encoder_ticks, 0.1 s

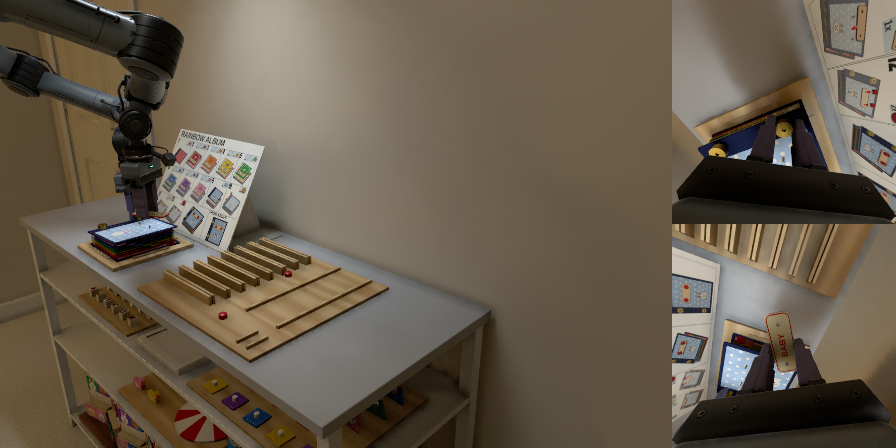R joints 66 34 -99 102 -71 -24 36, 382 -150 151, 0 0 -100, -87 -50 0, 30. L joints 52 14 -83 63 -69 -31 6, 459 72 68, 0 0 -100, 82 -57 0, 25. Torso joints 631. Base. Camera -175 -1346 555, 67 66 -34, 70 -71 -1
2795,2438,920,3212,1237,1772,2454,30,2636,2203,1107,2768,1264,1693,2121,25,631,0,0,2048

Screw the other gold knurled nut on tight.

2795,2438,920,3212,1237,1772,2454,27,2636,2203,1107,2768,1264,1693,2122,21,631,0,0,2048
